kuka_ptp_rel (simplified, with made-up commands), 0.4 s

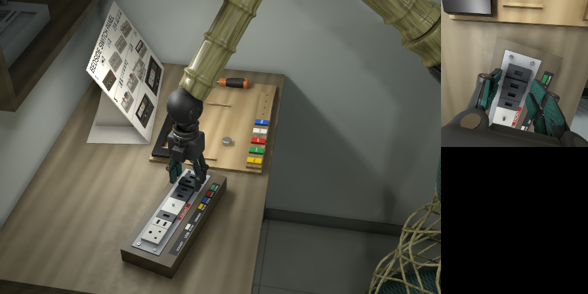R joints 135 25 7 101 -37 -39 -27, 749 -352 862, 1 0 -100, -71 71 0, 58. Torso joints 584. Base. Camera 1052 649 1868, -28 -70 -65, -93 36 0

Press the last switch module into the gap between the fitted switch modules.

PTP_REL {A1 -1.22, A2 1.27, A3 0.47, A4 -3.73, A5 0.40, A6 -2.37, A7 -2.37}
